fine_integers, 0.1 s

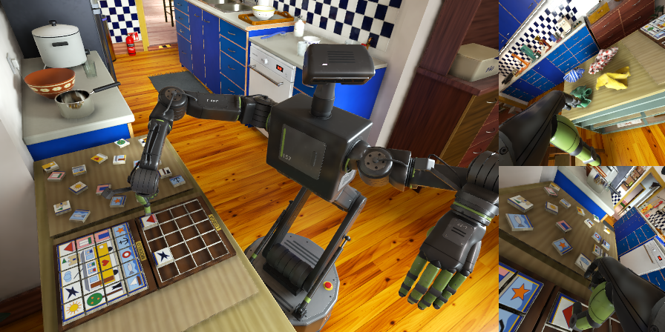R 501 -319 57, 0 1 -100, -38 -93 -1, 33, tips 16 14 109, 15 80 110, 6 43 74, -10 41 66, -22 39 59. L 327 431 310, 0 0 -100, -100 0 0, 96, tips 15 12 123, 21 -106 124, 4 -106 125, -13 -107 122, -28 -104 102. Base. Camera 797 399 813, -59 -52 -62, -68 73 4
50063,-31940,5682,-30758,6050,49,3250,1601,1417,10861,1549,8002,10989,637,4334,7385,-969,4058,6563,-2158,3950,5909,32705,43083,31018,22203,-22183,21,9600,1505,1196,12310,2112,-10563,12425,397,-10617,12531,-1257,-10692,12153,-2816,-10435,10223,0,0,0

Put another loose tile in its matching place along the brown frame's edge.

48280,-37184,5040,-30724,6538,62,3268,1588,1403,10906,1551,8001,10994,639,4371,7334,-972,4052,6513,-2112,3949,5866,32684,43090,31039,22209,-22187,20,9600,1504,1195,12310,2112,-10563,12425,397,-10617,12531,-1257,-10692,12153,-2816,-10435,10223,-1,0,0
